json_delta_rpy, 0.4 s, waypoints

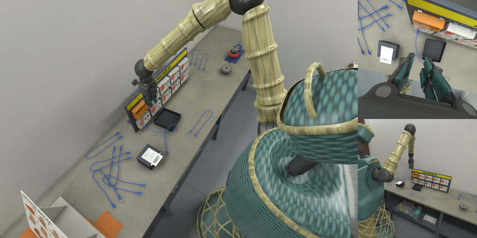R 702 -266 1162, 5 -3 -100, -21 -98 1, 26. Base. Camera 277 298 1912, 25 -54 -81, -93 -37 -4

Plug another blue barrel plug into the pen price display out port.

{"arm": {"position": {"x": -3.0, "y": -3.3, "z": 0.0}, "rotation": {"roll": 0.2, "pitch": -0.1, "yaw": -0.3}}, "base": {"forward": 0.0, "left": 0.0, "turn_left": -8.0}}
